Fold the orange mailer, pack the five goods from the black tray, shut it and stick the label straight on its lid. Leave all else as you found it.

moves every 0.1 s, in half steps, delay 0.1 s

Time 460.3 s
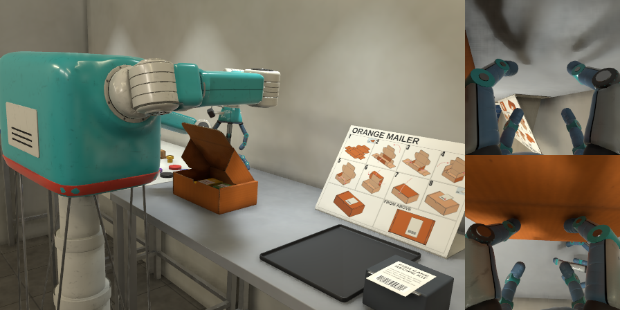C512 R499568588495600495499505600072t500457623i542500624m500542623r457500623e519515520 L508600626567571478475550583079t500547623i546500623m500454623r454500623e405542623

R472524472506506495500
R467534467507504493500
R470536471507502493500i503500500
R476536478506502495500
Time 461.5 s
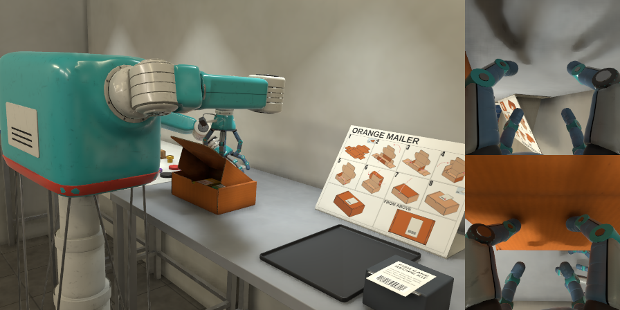C512 R496571585498600498503502600071t500458623i545500623m500542623r457500623e522519517 L508600626567571478475550583079t500547623i546500623m500454623r454500623e405542623

R537442537493500507500
R509442517491500511500
R475438490487500515500e481468516
R450434470483500517500
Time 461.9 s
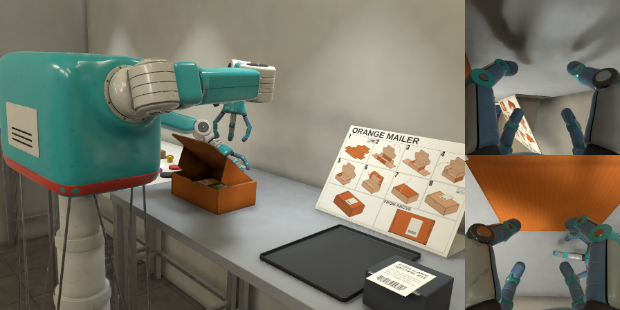C512 R500559590489599490502510599071t500458623i543500623m500542623r457500623e516512523 L508600626567571478475550583079t500547623i546500623m500454623r454500623e405542623

R435434458480500518500e496468498
R428442452480498520500e501464494
R428452448482500521500e507466489
R427466443482500519500e509480489
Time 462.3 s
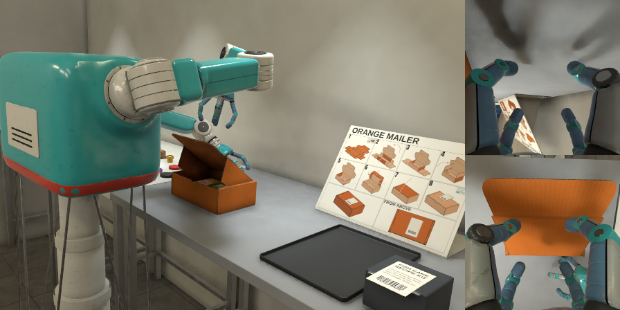C512 R484545580474593476499525597071t500458623i543500623m500542623r457500623e516503523 L508600626567571478475550583079t500547623i546500623m500454623r454500623e405542623

R423478441483500517500
R421492437485500517500
R425502437486500517500
R453504460491500511500
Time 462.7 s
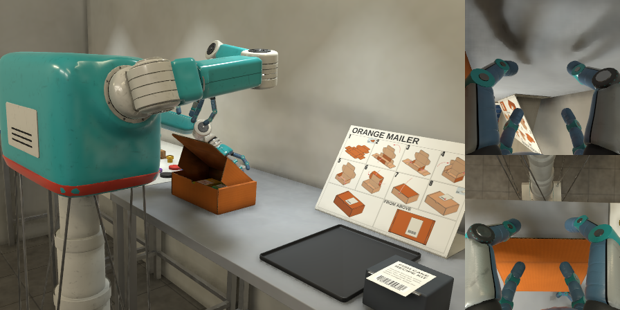C512 R469543568464587466496535594071t500458623i543500623m500542623r457500623e518504521 L508600626567571478475550583079t500547623i546500623m500454623r454500623e405542623

R485498487
hold
hold
R479518482502502496500 L497498490
